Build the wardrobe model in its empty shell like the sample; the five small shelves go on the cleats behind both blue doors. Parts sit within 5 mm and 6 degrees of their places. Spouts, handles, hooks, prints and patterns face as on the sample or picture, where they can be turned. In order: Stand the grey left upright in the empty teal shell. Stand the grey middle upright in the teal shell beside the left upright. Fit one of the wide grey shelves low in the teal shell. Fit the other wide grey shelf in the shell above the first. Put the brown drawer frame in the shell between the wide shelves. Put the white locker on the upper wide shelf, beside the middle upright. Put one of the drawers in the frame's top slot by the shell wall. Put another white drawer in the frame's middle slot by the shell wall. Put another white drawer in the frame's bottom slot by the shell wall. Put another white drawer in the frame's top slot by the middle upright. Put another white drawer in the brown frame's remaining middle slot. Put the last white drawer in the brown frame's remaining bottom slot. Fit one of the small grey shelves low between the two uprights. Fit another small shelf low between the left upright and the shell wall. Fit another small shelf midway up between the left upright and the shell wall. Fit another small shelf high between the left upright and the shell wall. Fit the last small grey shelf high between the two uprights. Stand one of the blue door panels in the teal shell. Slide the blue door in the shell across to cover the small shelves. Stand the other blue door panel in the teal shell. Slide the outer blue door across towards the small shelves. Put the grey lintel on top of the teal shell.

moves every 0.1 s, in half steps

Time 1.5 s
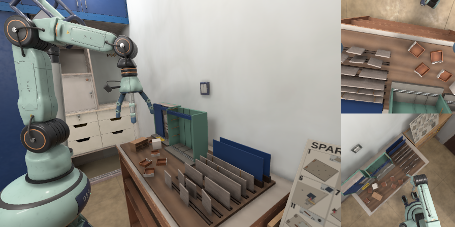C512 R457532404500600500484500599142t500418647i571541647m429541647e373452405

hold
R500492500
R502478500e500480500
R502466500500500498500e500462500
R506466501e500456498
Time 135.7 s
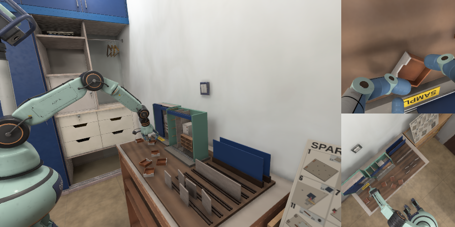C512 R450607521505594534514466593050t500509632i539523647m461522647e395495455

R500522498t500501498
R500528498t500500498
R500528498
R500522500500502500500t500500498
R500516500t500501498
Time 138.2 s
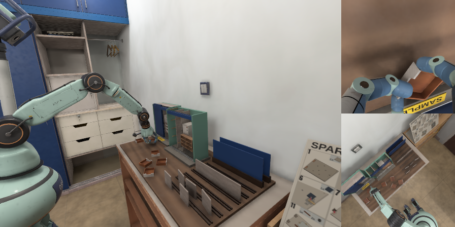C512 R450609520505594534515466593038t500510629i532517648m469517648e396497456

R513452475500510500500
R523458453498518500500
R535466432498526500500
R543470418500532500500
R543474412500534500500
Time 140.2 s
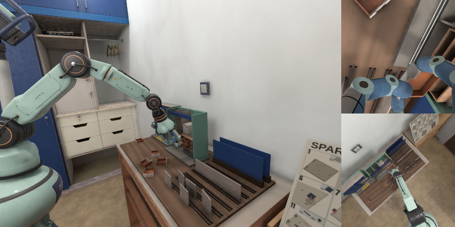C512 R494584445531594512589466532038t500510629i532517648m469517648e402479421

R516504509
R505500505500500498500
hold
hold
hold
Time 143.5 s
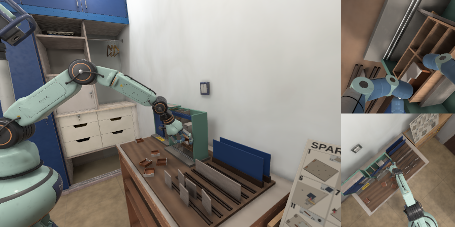C512 R507585451541589522579454540052t500510628i540522648m460522648e407487421

Ri500501499m500501499
Ri497499499m503499499
Rt500499501
hold
Rt500499502
Ri499500500m501500500
hold
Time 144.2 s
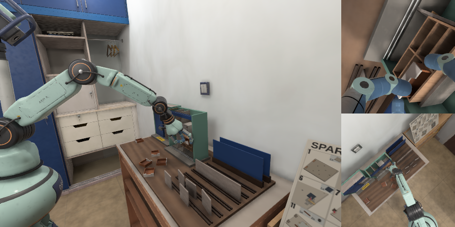C512 R507585451541589522579454540051t500509631i540523647m461523647e407487421

Rt500501498
R500500498
R493500495
R484500491t500500498
R481502485
R482502481
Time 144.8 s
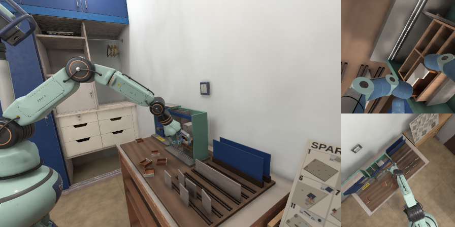C512 R503585448541589522579454540051t500510628i539523647m461523647e406485420

R493504477
R505506475
R511510471
R513508473t500500501
R518504486
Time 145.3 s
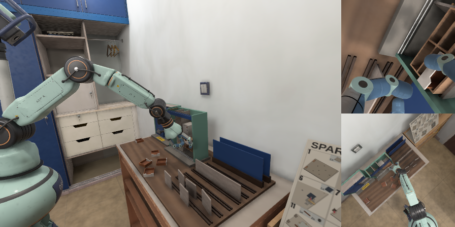C512 R505587441541589522579454540051t500510628i539523647m461523647e407485417

R522502500
R524502507t500500502
R520500510
R516500509t500499502
R511500506t500499502
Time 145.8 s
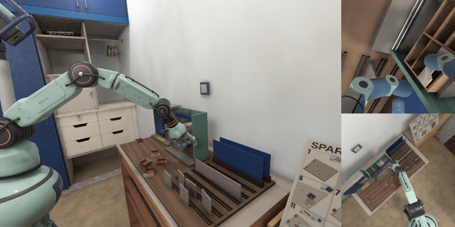C512 R510587443541589522579454540051t500509631i539523647m461523647e410490417

R507500505
Rt500501498
Rt500501498
hold
R498500498t500500498
R486498493
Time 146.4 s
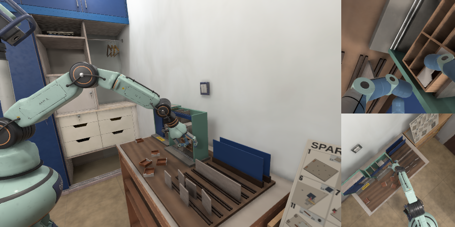C512 R511587443541589522579454540051t500510629i539523647m461523647e410490418

R471496487498498498500
R456498495498488498500
R442506507496474501500
R438516529495458503500
R436524547495444505500
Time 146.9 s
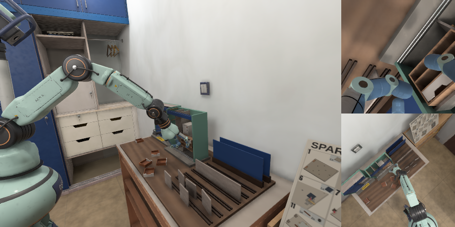C512 R498588445537589527570455555051t500510628i539523647m461523647e406483417

R434528556493438505500t500500501
R436528556493440504500
R434528558495438503500t500500502
R436528558495438505500
R436528556493440505500t500500502
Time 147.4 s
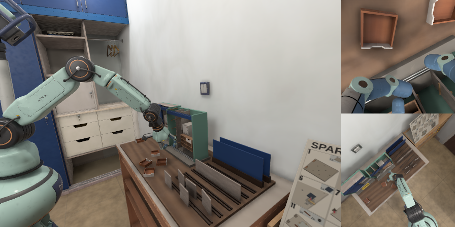C512 R480596461515592536530461587051t500510630i539523647m461523647e405484422

R436528558495440503500t500499502
R440528555495442503500
R444532548495448503500t500500498
R464534534496466503500
R479532518498480502500
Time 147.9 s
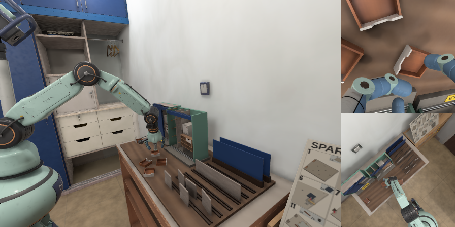C512 R465604474495594534486466593051t500510630i539523647m461523647e406489431

R493520505500492502500t500501498
hold
R500500500
hold
R500502500
R500512500
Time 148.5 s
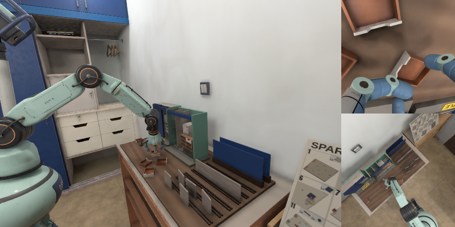C512 R464607475493594534483465592051t500511628i539523647m461523647e407491431

R500524498t500499501
R500528498
R502526498
R500522500t500500502
R500516500
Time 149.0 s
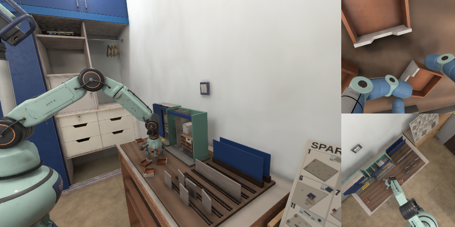C512 R464613474493594534483465592051t500510629i539523647m461523647e409495432

R500508500t500500502
R500504500
hold
Rt500500498
Ri492495500m508495500
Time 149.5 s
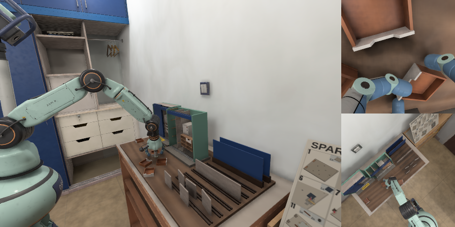C512 R464614474493594534483465592051t500510630i539523647m461523647e409496432

Ri489494500m511494500
Rt500500498i489494500m510494500
hold
Ri491495499m509495499
Ri487494497m513494497
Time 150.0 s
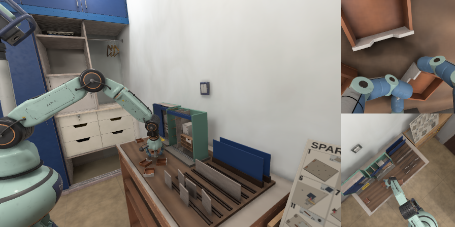C512 R464614474493594534483465592039t500510627i532517648m468517648e409496432

Ri485494496m515494496
Ri484496496m516496496
Rt500500501i483498496m517498496
Ri482499495m518500495
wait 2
R500494500
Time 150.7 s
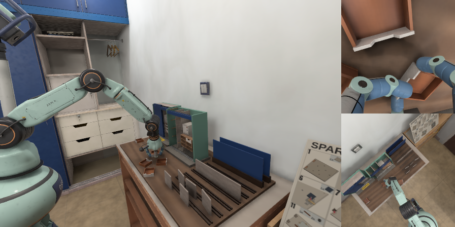C512 R464614474493594534483465592038t500510628i531517647m469517647e409496432

R500484500
R500466500
R504454497500504500500
R511454485500518500500
R521458473500534500500
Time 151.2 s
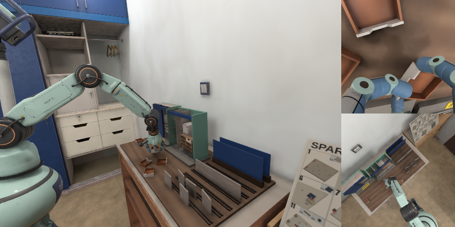C512 R465605473496594534489465593038t500510628i531516647m469517647e406490430

R529466462500548500500
R534472456500556500500
R536476454500560500500
R537476452500562500500
R536476454498562500500
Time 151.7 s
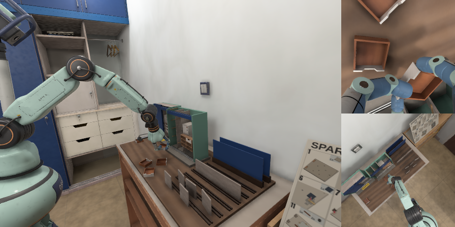C512 R474598461513594532536465586038t500510628i531516647m469517647e403482424

R536476454498562500500
R536476456500562500500
R538476456500562498500
R540476455500562498500
R539478460500558500500
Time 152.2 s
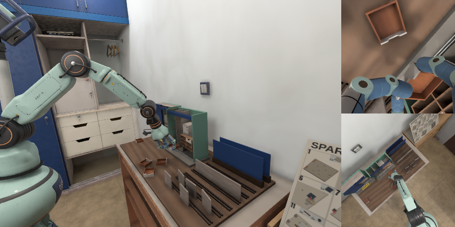C512 R485591449528594519578466553038t500510628i531516647m469517647e401479421

R540484476500548500500
R540494494500532500500
R536502507500516500500
R529504513
R516502509
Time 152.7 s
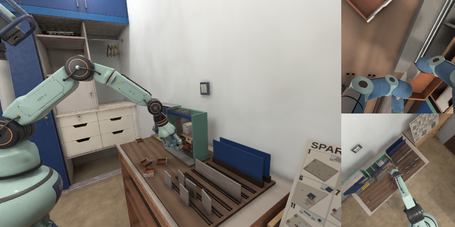C512 R495590447532594511589466531038t500510628i531516647m469517647e404483422

hold
hold
R504500501502500498500
R509502502501498496500
R509502502
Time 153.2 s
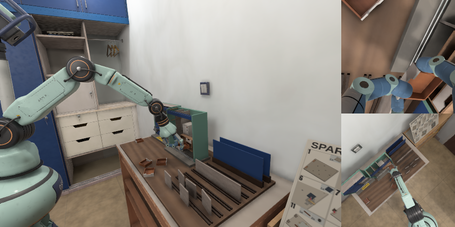C512 R496590447533594512588465532038t500510628i531516647m469517647e405484422

R509500504502498498500
R509500506
R507500507
R505500507
R507500505500498500500
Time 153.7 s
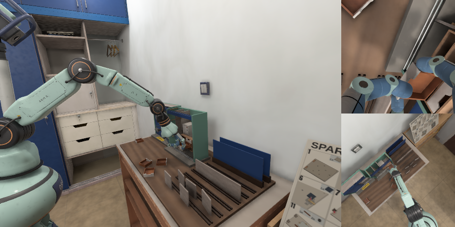C512 R498590449534593513587464532038t500510628i531516647m468517647e406485423

R509500502500496500500
R512500500500494500500
R516500499500490500500
R518500500500486500500
R519502502500488500500
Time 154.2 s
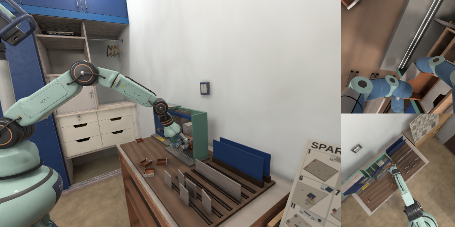C512 R502590449533593516585464539038t500510628i531517647m468517647e408489422

R521502504500492500500
R520500506500494500500
R518502509
hold
hold
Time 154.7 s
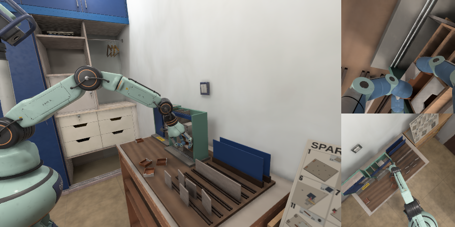C512 R506590451532593517583464543038t500510628i531517647m468517647e411493423

hold
Rt500500499i507505500m492504500
Ri511506500m489506500
Ri512506500m489506500
Ri510505499m491505499
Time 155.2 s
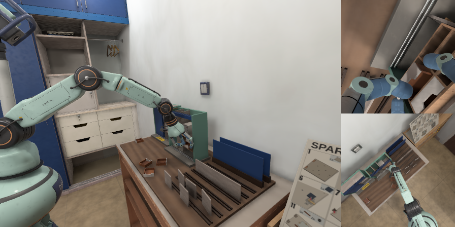C512 R506590451532593517583464543053t500510627i541522647m459522647e411493423

Rt500500501i502502500m499501500
Ri498500500m503500500
Rt500500501i496499500m504499500
Rt500500501
Rt500500501
Rt500500502
Rt500499502
